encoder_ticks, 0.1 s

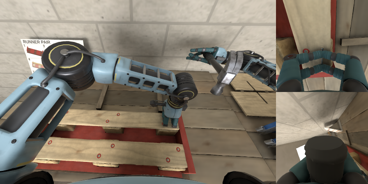R joints 90 61 -101 62 9 69 -82, 608 -285 253, 36 93 0, -30 11 -95, 0, tips 18 24 126, 19 34 141, -19 9 139, -19 -10 140. L joints 104 -11 -104 87 -76 74 87, 337 -140 71, 0 0 -100, 99 -13 0, 0, tips 19 5 107, 19 -4 107, -19 -5 108, -19 4 108. Torso joints 635. Base. Head 0 50. Camera 131 -3 518, 63 0 -77, 0 -100 0
3073,2745,894,2757,2153,2831,1112,0,18,24,126,19,34,141,-19,9,139,-19,-10,140,3227,1927,865,3042,1186,2895,3038,0,19,5,107,19,-4,107,-19,-5,108,-19,4,108,635,0,0,2048,2049,2622

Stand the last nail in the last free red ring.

3084,2747,886,2761,2146,2828,1144,0,19,56,89,19,-26,123,-20,0,137,-19,-10,139,3232,1930,872,3045,1190,2900,3038,0,19,5,108,19,-3,107,-19,-3,106,-19,2,106,635,0,0,2048,2048,2622
